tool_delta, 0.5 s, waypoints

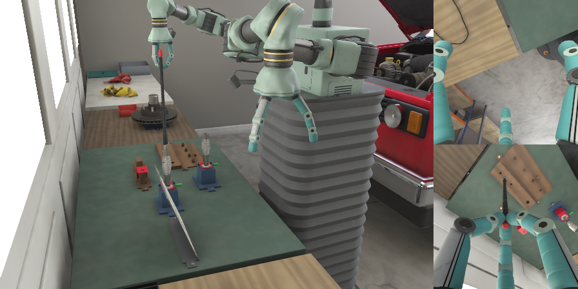R -224 242 1555, 0 100 0, 53 0 -85, 4, tips 0 -10 146, 8 4 146, -9 5 146. L 124 272 775, 0 100 0, -36 0 93, 142, tips 0 82 147, 71 -41 147, -71 -41 147. Base. Camera 617, 0 35 94, 100 0 0

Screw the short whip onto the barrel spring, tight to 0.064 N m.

R495655433500500428510t500518489i476486482m524486481 L500499500 B500500500
